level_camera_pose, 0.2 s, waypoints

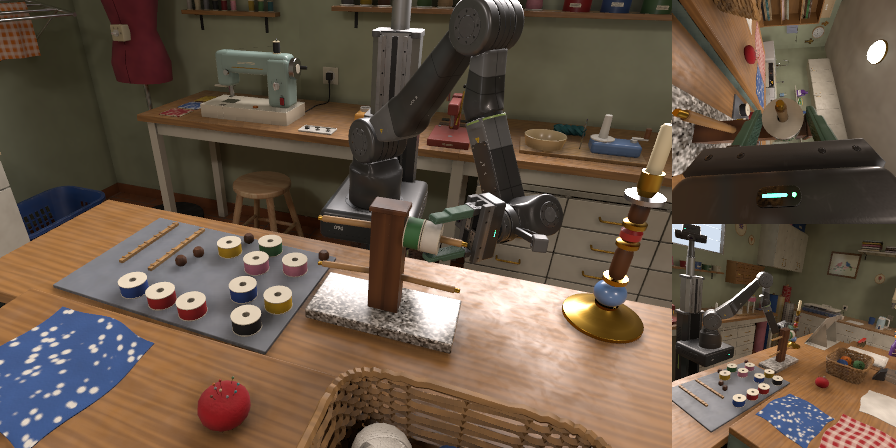R 164 384 654, -91 -3 -42, 4 -100 -2, 63. Base. Camera 570, 0 48 88, 100 0 0
R541596413409497458504400498063 B500500500

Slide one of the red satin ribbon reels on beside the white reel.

R544596422409497458504400499063
